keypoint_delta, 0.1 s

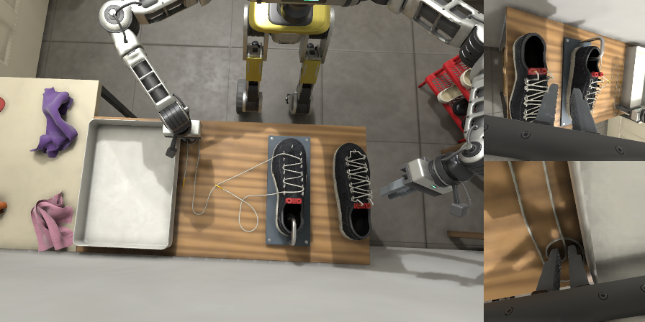R -187 999 264, 0 100 -1, -100 0 5, 12. L 356 767 61, -51 82 -27, -86 -47 21, 20. Base. Camera 1866, -1 98 18, 100 1 0

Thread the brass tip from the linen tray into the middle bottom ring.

R500501500499500502499500502 L500500500 B500500500
